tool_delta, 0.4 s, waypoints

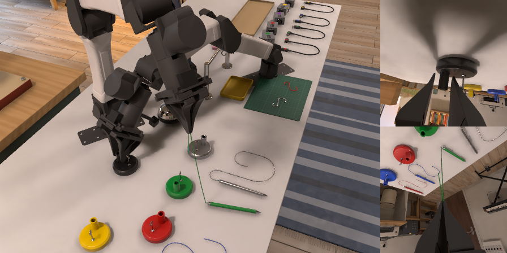R -17 478 545, 33 82 -46, 84 -3 54, 2. L -207 683 672, -48 71 -51, 72 -1 -69, 30. Camera 714, -2 66 75, 100 3 0

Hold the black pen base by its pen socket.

R500500500500500500499 L499501500499500500476
